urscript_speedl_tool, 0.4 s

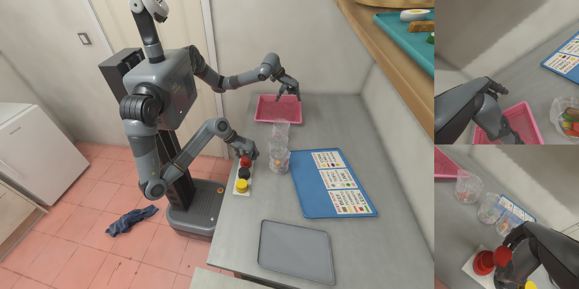R 51 688 623, 1 100 0, 98 -1 -18, 44, tips 17 15 123, 26 76 124, 6 76 125, -14 42 57. L 311 592 924, 0 100 0, -100 0 8, 69, tips 17 13 122, 29 -101 125, 6 -44 75, -13 -40 66. Base. Camera 780, -9 69 72, 99 13 0

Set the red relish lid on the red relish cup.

speedl(in_tool([0.028, -0.005, 0.041, 0.00, 0.00, 0.00]), a=5) # right
rq_move(179) # right
set_thumb([0.000, 0.000, 0.000]) # right
set_index([0.000, 0.000, 0.000]) # right
set_middle([0.000, 0.000, 0.000]) # right
set_ring([0.000, 0.000, 0.000]) # right
speedl(in_tool([0.000, 0.000, 0.000, 0.00, 0.00, 0.00]), a=5) # left
rq_move(71) # left
set_thumb([0.000, 0.000, 0.000]) # left
set_index([0.000, 0.000, 0.000]) # left
set_middle([0.000, 0.000, 0.000]) # left
set_ring([0.000, 0.000, 0.000]) # left
set_base([0.000, 0.000, 0.000])
